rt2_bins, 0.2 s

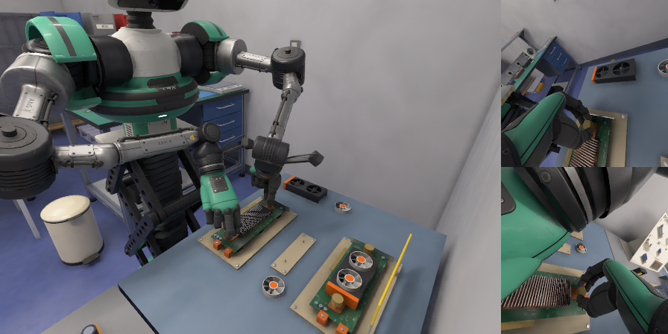R 403 -77 51, 0 0 -100, 90 -43 0, 11, tips 15 34 123, 24 61 125, 6 60 125, -10 43 56, -22 42 51. L 405 83 52, -1 1 -100, 66 -75 -1, 12, tips 15 -34 124, 24 -61 125, 6 -61 125, -10 -43 56, -22 -42 51. Base. Camera 753 -405 471, -57 67 -47, 76 66 1

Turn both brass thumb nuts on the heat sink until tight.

0 128 128 128 128 128 128 255 129 132 125 127 125 127 128 126 127 128 128 128 128 128 128 128 128 128 128 128 128 255 127 129 128 128 128 128 128 128 128 128 128 128 128 128 128 128 128 128
